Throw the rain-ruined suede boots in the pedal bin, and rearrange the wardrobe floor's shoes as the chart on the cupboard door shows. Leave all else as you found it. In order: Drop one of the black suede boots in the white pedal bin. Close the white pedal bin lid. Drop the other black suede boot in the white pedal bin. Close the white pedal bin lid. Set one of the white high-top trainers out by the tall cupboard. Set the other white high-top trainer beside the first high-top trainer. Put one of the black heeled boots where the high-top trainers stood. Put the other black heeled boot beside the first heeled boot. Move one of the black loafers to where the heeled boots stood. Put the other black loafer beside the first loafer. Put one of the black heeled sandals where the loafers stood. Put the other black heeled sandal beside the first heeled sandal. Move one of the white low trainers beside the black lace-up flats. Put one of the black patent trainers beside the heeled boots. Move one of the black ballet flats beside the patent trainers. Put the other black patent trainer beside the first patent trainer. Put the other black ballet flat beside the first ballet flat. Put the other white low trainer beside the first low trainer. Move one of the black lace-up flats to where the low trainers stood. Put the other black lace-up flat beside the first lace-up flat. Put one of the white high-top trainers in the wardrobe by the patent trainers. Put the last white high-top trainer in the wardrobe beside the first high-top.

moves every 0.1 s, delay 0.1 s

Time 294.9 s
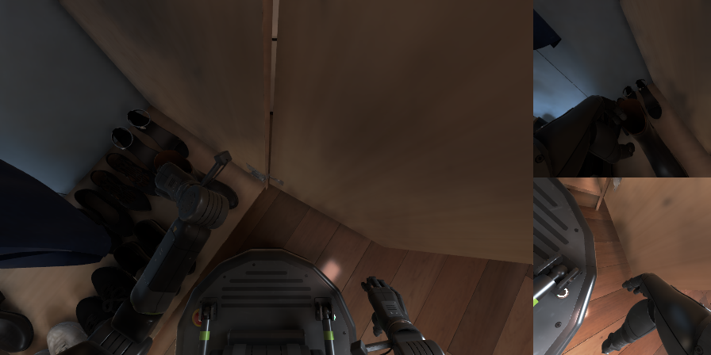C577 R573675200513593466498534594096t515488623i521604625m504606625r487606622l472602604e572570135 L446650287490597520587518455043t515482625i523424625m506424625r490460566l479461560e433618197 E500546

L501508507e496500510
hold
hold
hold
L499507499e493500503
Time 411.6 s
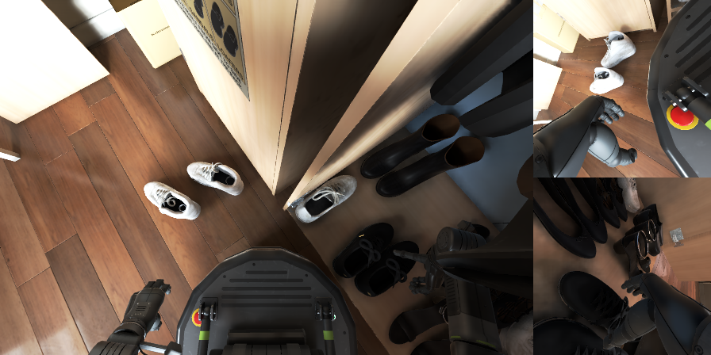C577 R611692223460592499554523419093t515493625i521601625m504601625r488601622l472599605e587607179 L429674199488594467499467406063t515492624i521414625m504414625r487414622l473412610e428569134 E500546

R499524495500499499500
R498524497
R497522498
R497519498
R498514498500500500500
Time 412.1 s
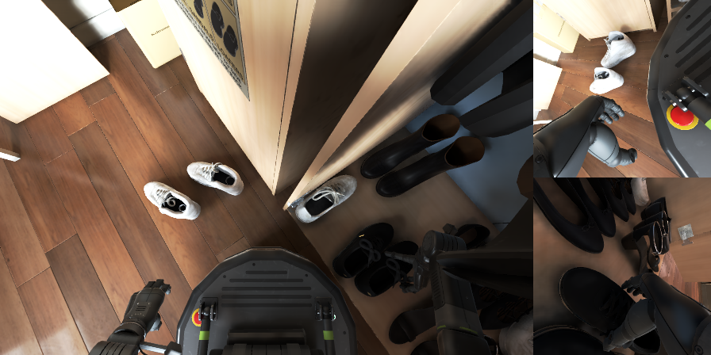C577 R610704221460592499555523420095t514490624i521601625m504601625r488601622l472600605e585610183 L429674199488594467499467406063t515492624i521414625m504414625r487414622l473412610e428569134 E500546

R499508498
R499505498t503501500i500497500m500497500r500498500l500498501
Rt503501501i500495500m500495500r500496500l500496502
Rm500495500l500496502
Ri500496500m500495500r500496500l500496502
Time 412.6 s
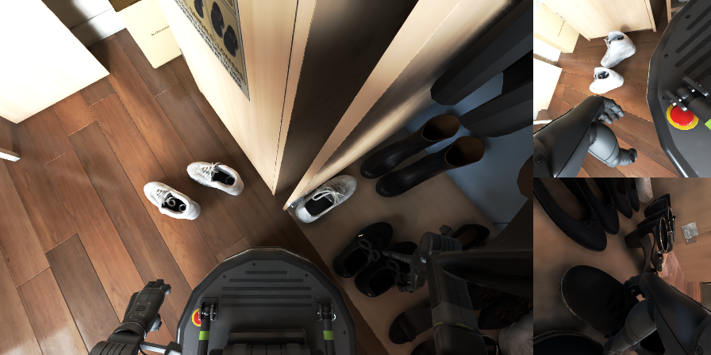C577 R610707221460591499555524420096t513486622i521597626m504597625r488598622l472597606e584611185 L429674199488594467499467406063t515492624i521414625m504414625r487414622l473412610e428569134 E500546

Ri500495500m500495500r500496500l500496502
Rm500495500r500496500l500496502
Ri500496500m500495500r500496500l500496502
Ri500496500m500495500r499496500l500496501
Ri500495500m500495500r499496500l500495501
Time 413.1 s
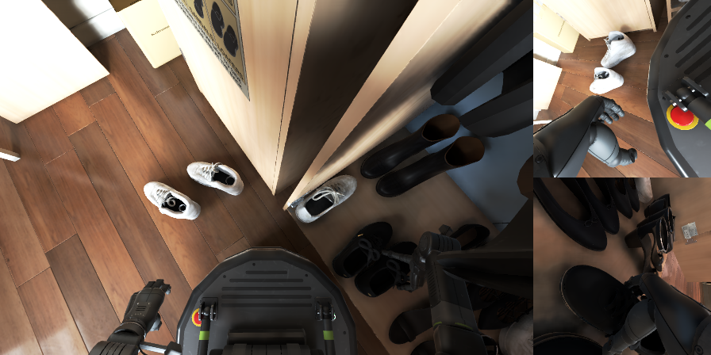C577 R610707221460592499555523420090t513485622i521591625m504590625r488592622l473591609e584611185 L429674199488594467499467406063t515492624i521414625m504414625r487414622l473412610e428569134 E500546

Ri500501500m500495500r500496500l500494500
Rt502514504i500497500m500499500r500494500l500497500
Rt502531505i500488500m500495499
Rt503547503i499479499m500491498
Rt503549501i499476498m500487498r500494499l500501500
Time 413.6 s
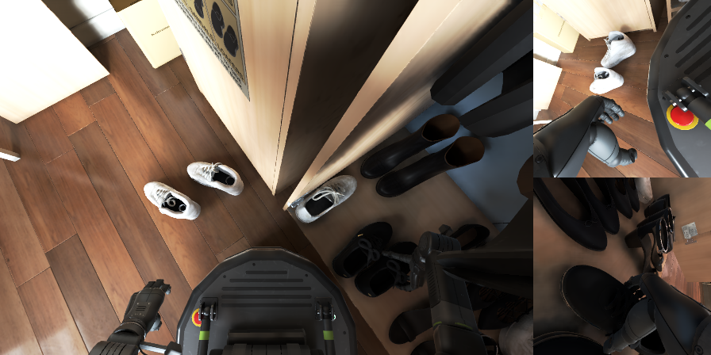C577 R610707221460592499555523420082t513492624i521590625m504588625r487586622l473585609e584611185 L429674199488594467499467406063t515492624i521414625m504414625r487414622l473412610e428569134 E500546

Rt504543500i499475498m500486498r501493499
hold
Rt505537499r500493500
Rr500493500
Ri500475498r500501500
